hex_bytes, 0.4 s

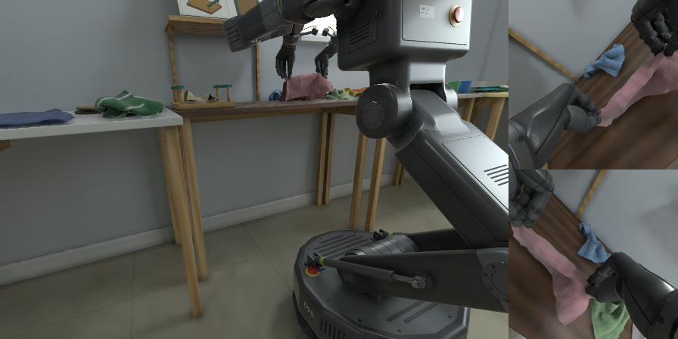R 334 -52 1275, 0 100 0, -56 0 83, 0, tips 14 36 125, 21 49 125, 5 51 126, -12 47 122, -28 49 110. L 162 -52 1203, 0 100 0, 18 0 -98, 0, tips 16 -37 125, 22 -51 126, 4 -49 126, -12 -47 122, -28 -49 110. Base. Camera 848, -1 32 95, 100 3 0

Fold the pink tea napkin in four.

A8E76E75D8038007DDFFF8008008008008008008008008008008008008008008005F49AA76480C8057D7FFF800800800800800800800800800800800800800800800800800800
